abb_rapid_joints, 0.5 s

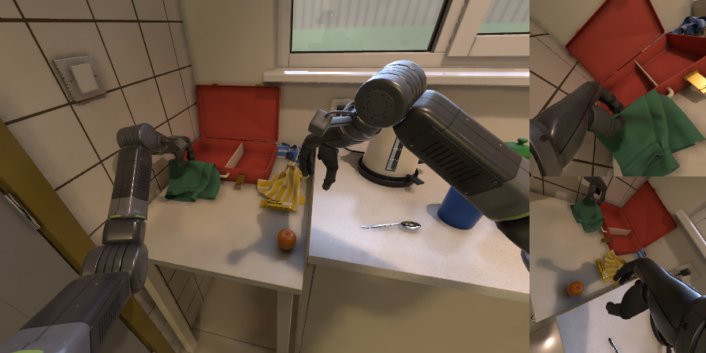R joints 94 13 -59 85 70 -86 21, 540 45 1052, 0 0 -100, 71 70 0, 46, tips 15 17 124, 24 77 125, 6 78 125, -10 40 66, -21 39 60. L joints 59 30 8 69 27 -74 -14, 672 486 947, 28 2 -96, -96 -8 -28, 4, tips 15 -34 124, 23 -52 126, 7 -54 125, -10 -43 56, -22 -42 51. Torso joints 226. Base. Head 17 29. Camera 135 30 1330, 78 26 -57, 30 -95 -3
T_ROB_R: MoveAbsJ [93.7,13.0,-58.8,84.7,69.6,-86.0,21.1], vmax, fine, tool0;
T_ROB_R: g_MoveTo 45.8;
T_ROB_R: Set_thumb [14.7,16.6,124.4];
T_ROB_R: Set_index [23.6,77.1,125.5];
T_ROB_R: Set_middle [6.3,77.5,125.4];
T_ROB_R: Set_ring [-9.8,39.8,66.5];
T_ROB_R: Set_little [-21.0,39.3,59.8];
T_ROB_L: MoveAbsJ [58.9,29.9,8.3,68.9,27.3,-74.4,-14.0], vmax, fine, tool0;
T_ROB_L: g_MoveTo 4.1;
T_ROB_L: Set_thumb [14.5,-34.0,123.9];
T_ROB_L: Set_index [23.2,-52.2,125.8];
T_ROB_L: Set_middle [7.5,-53.9,124.9];
T_ROB_L: Set_ring [-10.0,-43.1,56.0];
T_ROB_L: Set_little [-21.7,-41.5,50.9];
Set_torso [225.5];
Set_base [0.0,0.0,0.0];
Set_head [17.4,29.0];

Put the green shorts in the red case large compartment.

T_ROB_R: MoveAbsJ [93.7,11.3,-58.8,83.0,70.2,-85.3,18.9], vmax, fine, tool0;
T_ROB_R: g_MoveTo 45.7;
T_ROB_R: Set_thumb [14.7,16.7,124.4];
T_ROB_R: Set_index [23.6,76.9,125.5];
T_ROB_R: Set_middle [6.3,77.4,125.4];
T_ROB_R: Set_little [-20.7,39.3,59.9];
T_ROB_L: MoveAbsJ [55.9,31.8,10.4,72.9,27.2,-76.3,-12.1], vmax, fine, tool0;
T_ROB_L: g_MoveTo 0.0;
T_ROB_L: Set_thumb [17.2,-53.7,116.6];
T_ROB_L: Set_index [20.7,-41.1,121.3];
T_ROB_L: Set_middle [5.3,-44.5,119.8];
T_ROB_L: Set_ring [-10.1,-43.3,55.8];
T_ROB_L: Set_little [-21.1,-40.7,51.7];
Set_base [0.1,11.4,-2.5];
